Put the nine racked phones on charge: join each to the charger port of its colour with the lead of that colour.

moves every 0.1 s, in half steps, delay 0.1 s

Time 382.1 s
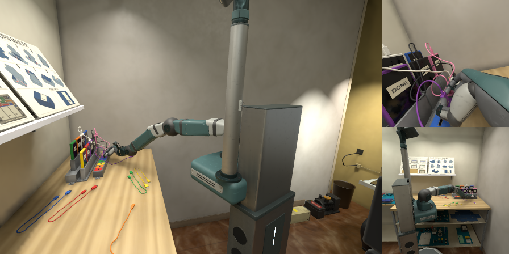C512 R358613547411544486479488597004t518534607i518560608m507545562e478551490

hold
hold
hold
hold
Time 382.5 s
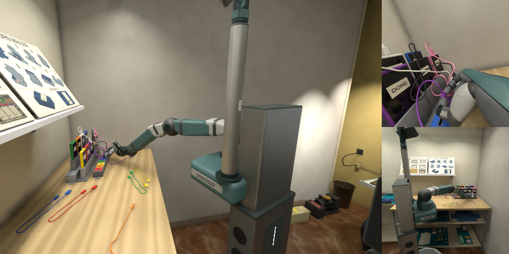C512 R358613547411544486479488597004t518534607i518560608m507545562e478551490

hold
hold
hold
hold
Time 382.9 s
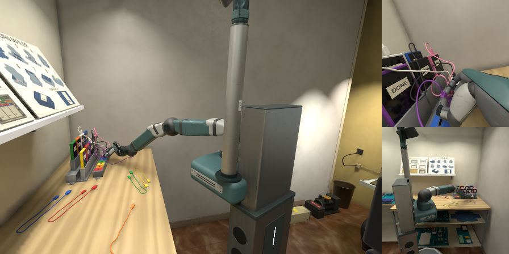C512 R358613547411544486479488597004t518534607i518560608m507545562e478551490

hold
hold
hold
hold
